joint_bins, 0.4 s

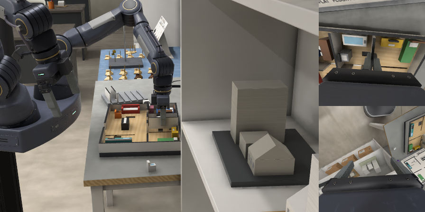R joints -5 -2 -30 104 -4 65 -25, 369 -370 338, 19 21 -96, 0 98 21, 110. L joints 28 57 37 97 -69 56 -118, 488 200 68, 0 0 -100, 26 -96 0, 5. Torso joints 591. Base. Camera 888 -1392 709, -24 91 -33, 97 25 -2

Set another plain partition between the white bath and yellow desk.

128 128 128 128 128 128 128 255 127 134 122 128 121 121 132 0 128 128 128 128
